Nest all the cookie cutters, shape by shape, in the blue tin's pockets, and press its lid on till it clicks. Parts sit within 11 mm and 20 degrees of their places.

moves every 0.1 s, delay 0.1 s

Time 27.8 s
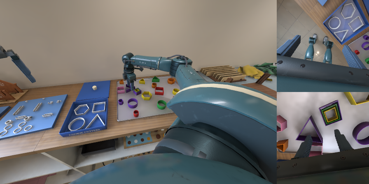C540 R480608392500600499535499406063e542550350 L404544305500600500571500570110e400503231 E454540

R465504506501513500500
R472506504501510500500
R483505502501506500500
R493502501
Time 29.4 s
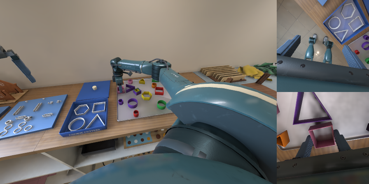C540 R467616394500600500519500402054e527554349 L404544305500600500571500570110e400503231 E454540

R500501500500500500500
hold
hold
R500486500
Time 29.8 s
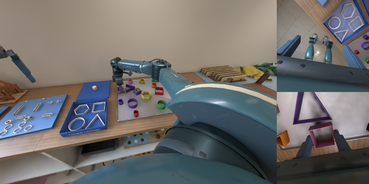C540 R468615394500600500519500402054e527554349 L404544305500600500571500570110e400503231 E454540

R501472500
R505473500500498500500
R512483498500496500500
R523490497500492500500
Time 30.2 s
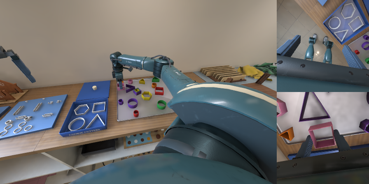C540 R470606394500600500522500403054e531550350 L404544305500600500571500570110e400503231 E454540

R534494496499488500500
R539497495499486500500
R540499494500485500500
R539503494500485500500
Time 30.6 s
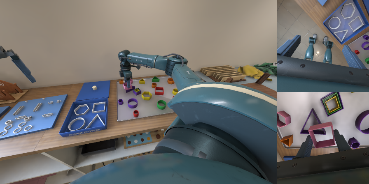C540 R486604391500600501542501409054e549549349 L404544305500600500571500570110e400503231 E454540

R535505495499487500500
R528507496499490499500
R521506497500493499500
R511504499500497500500
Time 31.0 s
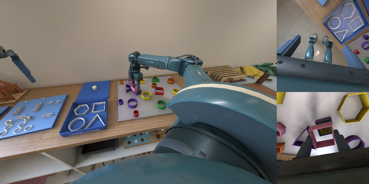C540 R499607389500600500556500417054e560549346 L404544305500600500571500570110e400503231 E454540

hold
hold
hold
R500501500
R500504500
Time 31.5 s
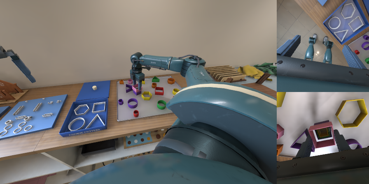C540 R500607389500600500556500417054e561549346 L404544305500600500571500570110e400503231 E454540

R500512499e498500501
R500520499
R500519500
R500516500
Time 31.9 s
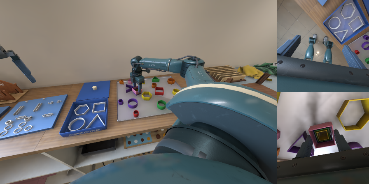C540 R500614389500600500556500417054e561550346 L404544305500600500571500570110e400503231 E454540

R500508500
hold
hold
R500502500500500500510
R500502500500500500509
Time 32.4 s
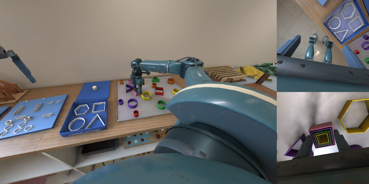C540 R500616389500600500556500417054e560551346 L404544305500600500571500570110e400503231 E454540

hold
hold
R500497500
R500489500
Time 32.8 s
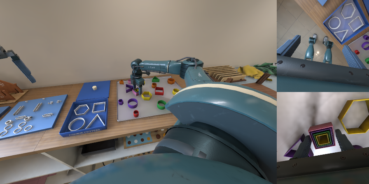C540 R500617389500600500556500417063e560551346 L404544305500600500571500570110e400503231 E454540

R503481500500499500500
R515481501500493500500
R527486502500487500509
R530492501499484500500
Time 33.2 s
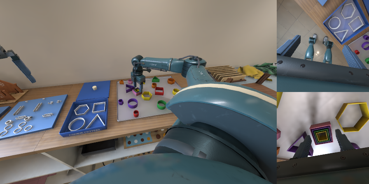C540 R504610389500600500562500422063e566548344 L404544305500600500571500570110e400503231 E454540

R528495501499483500500
R527498501500484500500
R529500501500484500500
R530500501500483500500
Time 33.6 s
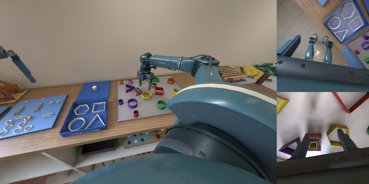C540 R517608389500600500580500440072e575547340 L404544305500600500571500570110e400503231 E454540

R530500501500483500500
R528500501500484500500
R526501501500484500500
R528504501500484499500
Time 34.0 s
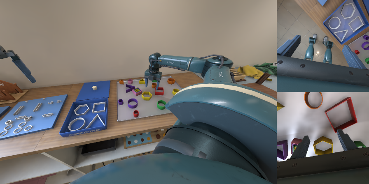C540 R530608389499600500592501462072e582545335 L404544305500600500571500570110e400503231 E454540

R531506501500485499500
R526507501500488500500
R517506501500491500500
R508503501
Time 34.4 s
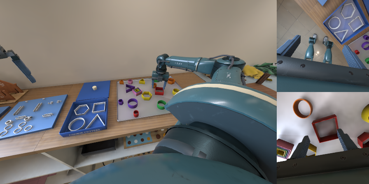C540 R542611390500600500599500483072e587544331 L404544305500600500571500570110e400503231 E454540

hold
R500500500500500500500
hold
R500501500
R500507500
R500513500
